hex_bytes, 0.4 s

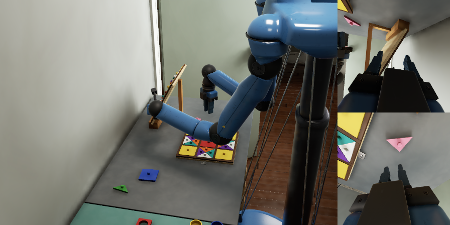R 173 994 1817, 0 100 0, -52 0 86, 25. L -94 907 1671, -3 51 86, -100 -6 0, 60. Base. Camera 1858, -2 48 88, 100 4 0

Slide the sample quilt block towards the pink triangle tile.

800800800800800800BB08057FA7EA7ED7F279B5B9800800800
